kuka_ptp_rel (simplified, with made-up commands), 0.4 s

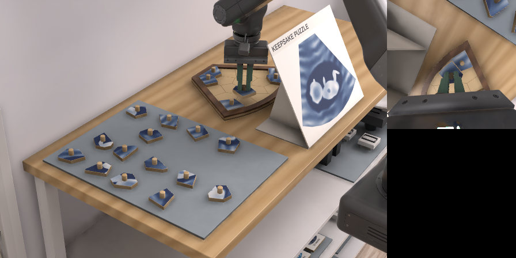R joints 7 53 77 0 50 45, 604 -134 64, -1 0 -100, 79 61 0, 10. Torso joints 456. Base. Camera -273 1090 874, 55 -64 -53, -76 -65 1

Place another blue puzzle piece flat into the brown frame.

PTP_REL {A1 1.29, A2 0.82, A3 -0.66, A4 0.25, A5 -0.41, A6 -3.49}
GRIP(0.0)
